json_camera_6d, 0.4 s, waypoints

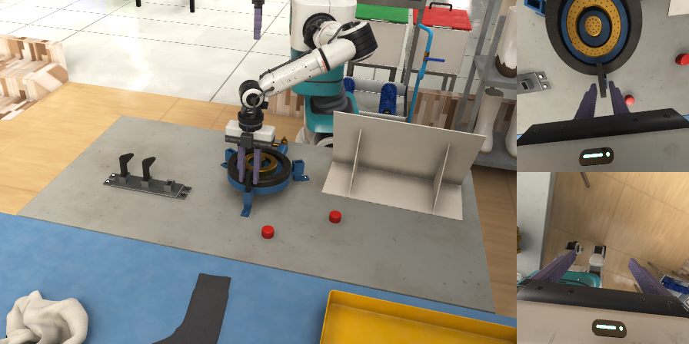R -2 -553 1972, -3 83 55, 4 -55 83, 128. L -27 16 1445, -3 84 54, 97 16 -19, 29. Base. Camera 1722, 3 -83 -55
{"right": {"position": [-0.002, -0.553, 1.972], "rotation": [-0.999, -0.050, 0.019, 0.044, -0.552, 0.833], "gripper": 0.128}, "left": {"position": [-0.027, 0.016, 1.445], "rotation": [0.250, -0.515, 0.820, 0.968, 0.164, -0.193], "gripper": 0.029}, "base": [0.000, 0.000, 0.000]}

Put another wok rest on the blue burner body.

{"right": {"position": [-0.002, -0.553, 1.972], "rotation": [-0.999, -0.050, 0.019, 0.044, -0.552, 0.833], "gripper": 0.128}, "left": {"position": [-0.044, -0.023, 1.426], "rotation": [0.066, -0.532, 0.844, 0.997, 0.064, -0.037], "gripper": 0.029}, "base": [0.000, 0.000, 0.000]}
